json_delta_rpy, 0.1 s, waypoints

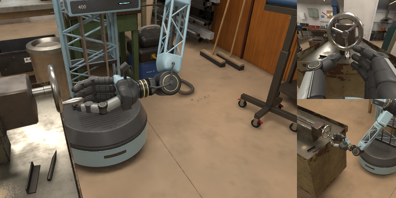R 743 -183 818, -1 -100 -1, -100 1 0, 31, tips 0 -29 175, 30 26 178, 0 26 178, -30 26 178. Camera 1409 -251 1223, -78 33 -53, 39 92 0

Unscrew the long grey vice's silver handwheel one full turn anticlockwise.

{"arm": {"position": {"x": 0.9, "y": -11.3, "z": -0.1}, "rotation": {"roll": 0.2, "pitch": 0.0, "yaw": -0.3}, "grip": 0.16, "thumb": {"thumb_x": 0.0, "thumb_y": 4.0, "thumb_z": 0.0}, "index": {"index_x": 0.0, "index_y": -4.0, "index_z": 0.0}, "middle": {"middle_x": 0.0, "middle_y": -4.0, "middle_z": 0.0}, "ring": {"ring_x": 0.0, "ring_y": -4.0, "ring_z": 0.0}}}
